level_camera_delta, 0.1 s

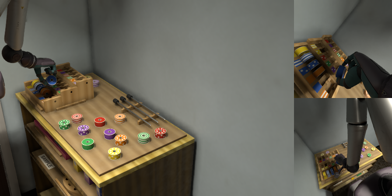R -436 640 1412, 21 96 17, 55 -26 80, 26, tips 15 18 124, 15 74 125, 7 43 66, -10 41 59, -21 41 53. Base. Camera 784, 0 46 89, 100 0 0

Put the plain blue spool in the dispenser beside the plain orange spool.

R485514508519502518485t500507499i501493499m500500500r500500500l500500500 B500500500
